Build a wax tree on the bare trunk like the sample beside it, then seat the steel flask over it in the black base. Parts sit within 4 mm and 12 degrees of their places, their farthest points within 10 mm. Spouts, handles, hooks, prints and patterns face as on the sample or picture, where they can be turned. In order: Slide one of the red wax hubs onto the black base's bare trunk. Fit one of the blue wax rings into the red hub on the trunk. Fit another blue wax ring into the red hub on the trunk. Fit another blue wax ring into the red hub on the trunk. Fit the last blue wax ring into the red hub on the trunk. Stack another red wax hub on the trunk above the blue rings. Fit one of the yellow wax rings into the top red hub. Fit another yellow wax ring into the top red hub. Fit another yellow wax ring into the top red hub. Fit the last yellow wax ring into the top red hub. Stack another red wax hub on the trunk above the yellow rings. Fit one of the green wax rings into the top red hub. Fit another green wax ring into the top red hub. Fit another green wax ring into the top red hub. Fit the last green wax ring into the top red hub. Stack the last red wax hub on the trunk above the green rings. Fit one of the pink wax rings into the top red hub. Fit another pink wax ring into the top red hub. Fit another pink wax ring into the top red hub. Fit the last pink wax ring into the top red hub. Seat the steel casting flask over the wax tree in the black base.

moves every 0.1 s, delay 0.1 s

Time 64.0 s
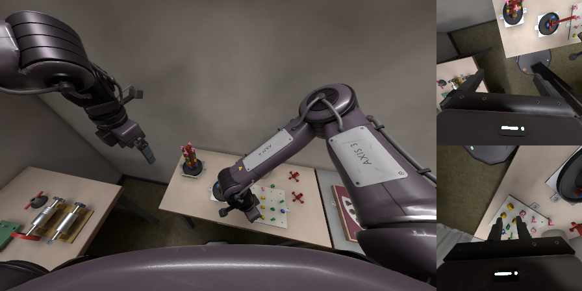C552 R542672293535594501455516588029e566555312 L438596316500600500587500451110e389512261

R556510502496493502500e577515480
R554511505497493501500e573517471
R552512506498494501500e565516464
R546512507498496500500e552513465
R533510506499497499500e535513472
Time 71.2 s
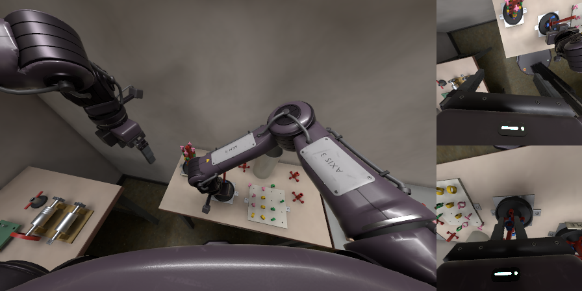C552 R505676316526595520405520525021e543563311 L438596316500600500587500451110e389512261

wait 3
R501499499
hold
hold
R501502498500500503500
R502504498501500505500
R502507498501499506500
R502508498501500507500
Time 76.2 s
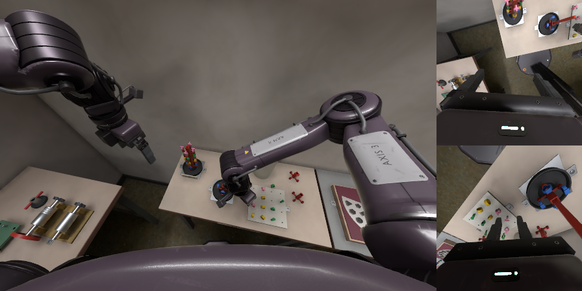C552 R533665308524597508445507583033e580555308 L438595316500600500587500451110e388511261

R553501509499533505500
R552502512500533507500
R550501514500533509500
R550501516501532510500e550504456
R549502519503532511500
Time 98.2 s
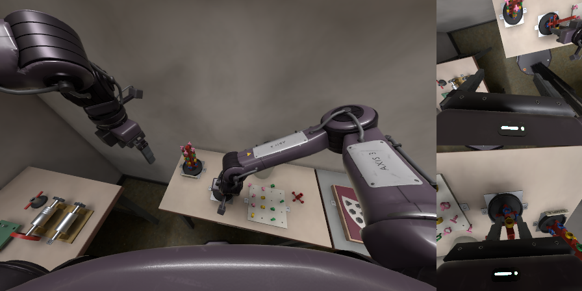C552 R504670317491596528402486516033e573564310 L438596316500600500587500451110e388512261

R502487491499507500500
R505483487498513500500
R511487485496520500500
R517493484494525501496
R523501484494529501500
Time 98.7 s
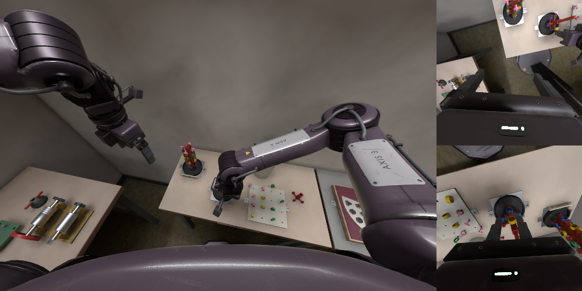C552 R507664311497597525409487540033e575564310 L438596316500600500587500451110e388512261

R526507486495531500500
R527512487496531500500
R527515488498531499500e508512495
R527517487499531497500e499503500
R527517487499531496500e498503500
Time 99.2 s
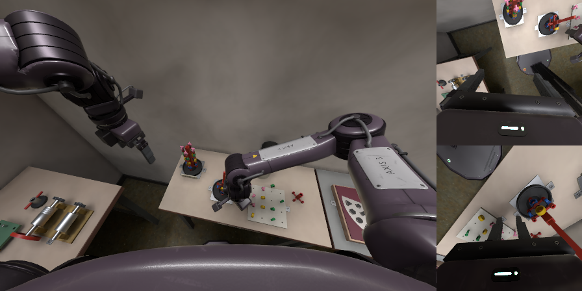C552 R523670303511598514452493587029e578568308 L438596316500600500587500451110e388512261

R526515487499531495500e499507499
R525514486499531495500e498504500
R524512485498531496500e501502499
R521510486498531496500
R517510487498529497500
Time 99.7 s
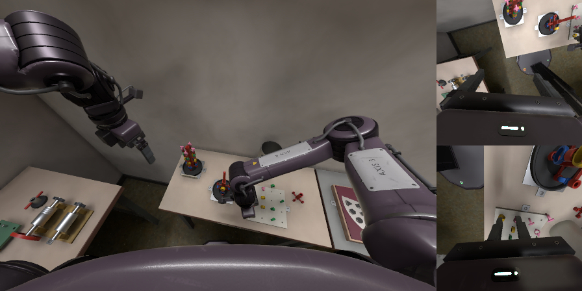C552 R536678296525597500509497600029e579571307 L438596316500600500587500451110e388512261

R512509490498526499500
R507507494498519500500
R503505496499512500500
R501502498500506500500
hold
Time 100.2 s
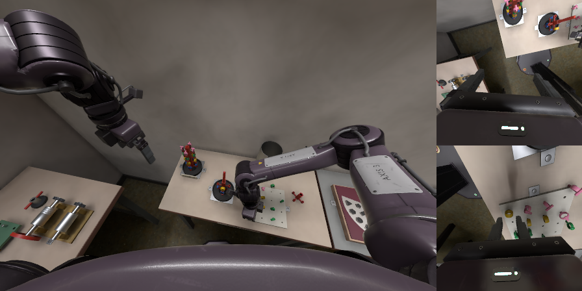C552 R539682293524597490539500592029e583575304 L438596316500600500587500451110e388512261

hold
hold
hold
hold
hold
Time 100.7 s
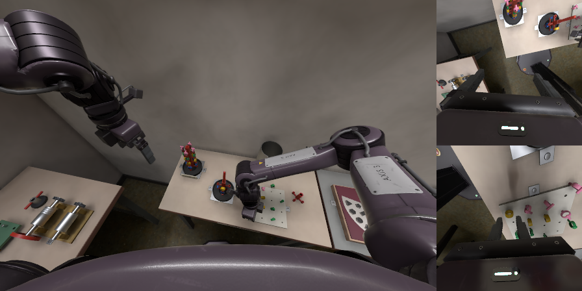C552 R539682293524597490540500592029e584575304 L438596316500600500587500451110e388512261

hold
R500504500
R500508500500500501500
R500513500
R500515500
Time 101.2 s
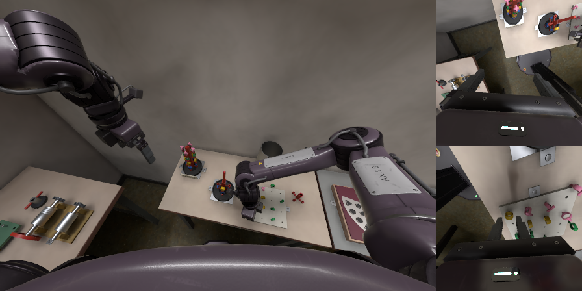C552 R539684294523597490540500592029e583577304 L438596316500600500587500451110e388512261

R500514499
R501510499
R500504499
R500501499
hold
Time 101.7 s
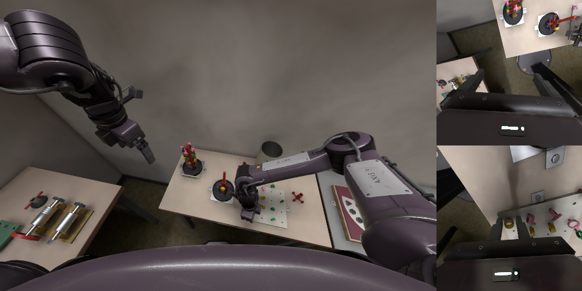C552 R539690294523597490539500592029e582579304 L438596316500600500587500451110e388512261

R501499499500500500492
R501499499
hold
hold
hold
hold
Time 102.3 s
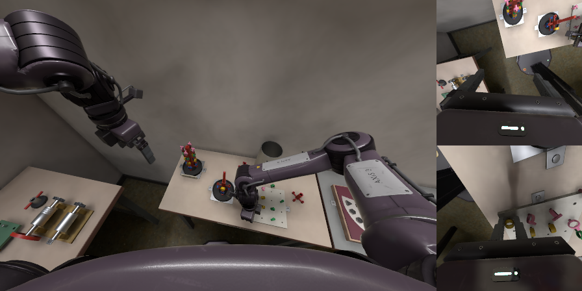C552 R539690294523597490539500592021e582579304 L438596316500600500587500451110e388512261

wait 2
R500493499
R500487499500501500500
R497482499500500500500
R491478498500498499500
R477476497500497500500e474481514
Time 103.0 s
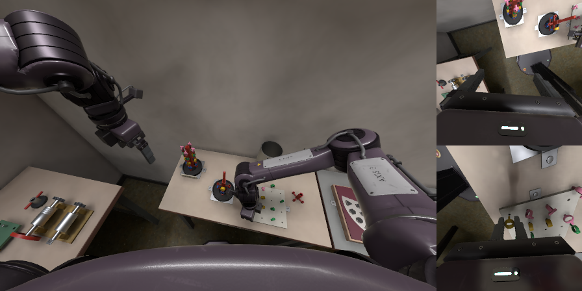C552 R537682293524597490539500592021e581576305 L438596316500600500587500451110e388512261

R464475498500497500500e457473519
R456477500500496499500e447473517
R452479503500496499500e446479511
R453482507500496499500e447482505
R454484512499496499500e446476501
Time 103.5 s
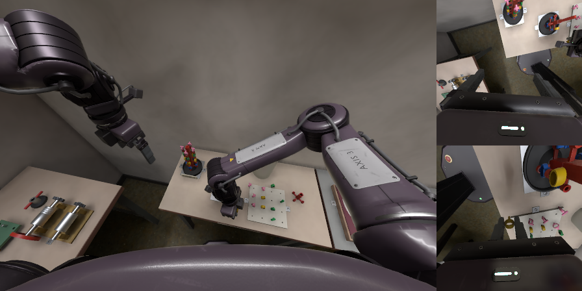C552 R514671295526596492532500595021e555563312 L438596316500600500587500451110e389512261

R458486521499496500500e452475497
R464486529500495500500e463484496
R474489537500495501500e475489495
R484493542500496501500e483494497
R496495545501497501500e492499498
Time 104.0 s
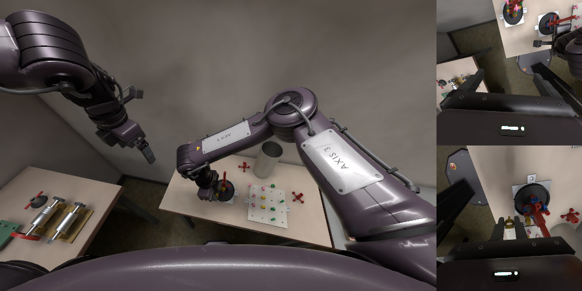C552 R495664315526596493523501597021e537554310 L438596316500600500587500452110e389512261

R505499540501497501500e499504501
R510504527501497501500
R510505514
R506503504
hold
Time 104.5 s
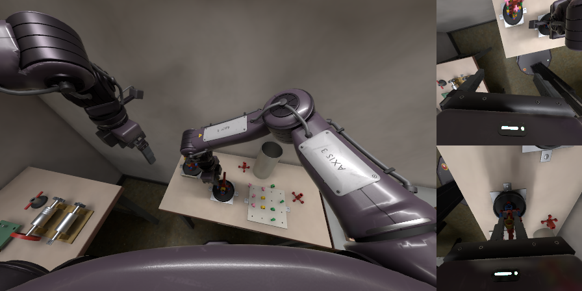C552 R498666326526596495520500598021e538556310 L438596316500600500587500451110e388512261

R501500498500500501500
hold
R501499499
hold
R501499499
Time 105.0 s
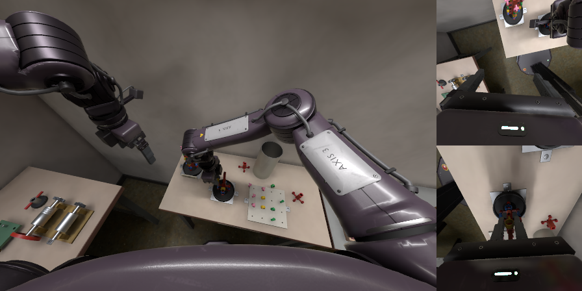C552 R498666326525597494520500598021e538556310 L438596316500600500587500451110e389512261

hold
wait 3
R502503498501499500500
R502507498
R502508498
R502507499501500499500
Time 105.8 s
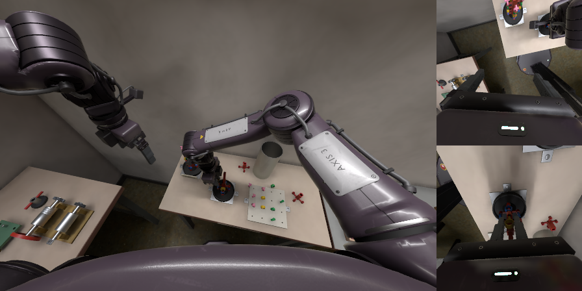C552 R499669325525597496519499598021e538557310 L438596316500600500587500451110e389512261

R502506499
R501505499500500500500
R501503499
hold
hold
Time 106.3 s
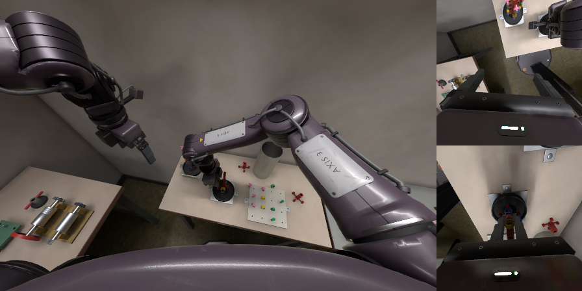C552 R499671325526596496519499598021e537559310 L438596316500600500587500451110e389512261

hold
hold
R501499499500500500512
hold
hold
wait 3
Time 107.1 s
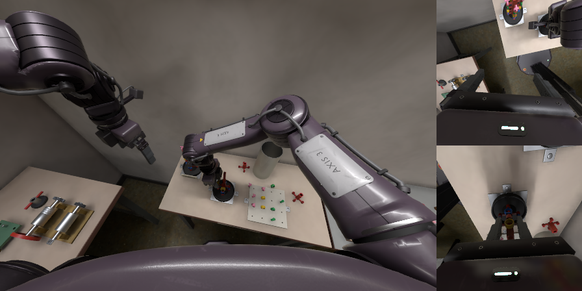C552 R499671326526596496519499598033e537559310 L438596316500600500587500451110e389512261

hold
hold
R498495499500501500500
R496489498500503501500
R494480493500506502500
